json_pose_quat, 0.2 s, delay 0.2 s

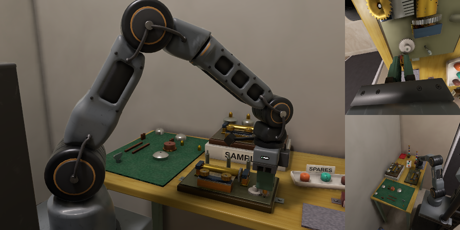R 338 -337 922, 0 0 -100, 100 2 0, 10. Base. Camera -324 -426 1261, 86 45 -25, 46 -89 -1
{"arm": {"position": [0.338, -0.337, 0.922], "rotation": [0.001, 0.701, 0.713, 0.002], "gripper": 0.010}, "base": [0.000, 0.000, 0.000]}

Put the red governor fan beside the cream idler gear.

{"arm": {"position": [0.338, -0.337, 0.913], "gripper": 0.007}}
